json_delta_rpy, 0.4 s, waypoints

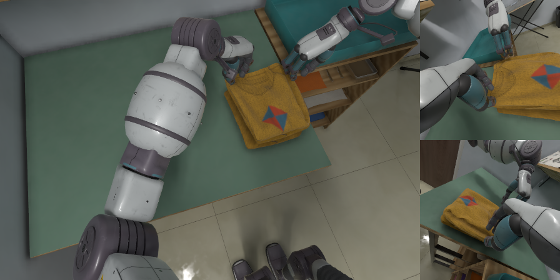R 610 -194 103, 0 8 -100, 8 99 8, 19, tips 21 38 153, 30 78 154, 6 77 154. L 664 -5 104, -3 -7 -100, -46 89 -5, 19, tips 21 -39 153, 30 -78 154, 6 -78 155. Base. Camera 259 241 721, 35 -15 -93, -34 -94 2

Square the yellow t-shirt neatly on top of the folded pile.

{"right": {"position": {"x": -0.7, "y": 31.3, "z": -15.2}, "rotation": {"roll": 0.3, "pitch": -0.4, "yaw": 0.7}, "thumb": {"thumb_x": 0.0, "thumb_y": -0.4, "thumb_z": 0.1}, "index": {"index_x": 0.0, "index_y": 0.2, "index_z": 0.1}, "middle": {"middle_x": 0.0, "middle_y": 0.0, "middle_z": 0.1}}, "left": {"position": {"x": -37.4, "y": 10.3, "z": -16.3}, "rotation": {"roll": 0.0, "pitch": -3.4, "yaw": -25.5}, "grip": 0.15, "thumb": {"thumb_x": 0.1, "thumb_y": -0.1, "thumb_z": 0.0}, "index": {"index_x": 0.0, "index_y": -0.2, "index_z": 0.1}, "middle": {"middle_x": -0.2, "middle_y": -0.7, "middle_z": -0.7}}, "base": {"forward": 0.1, "left": -0.1, "turn_left": 0.0}}
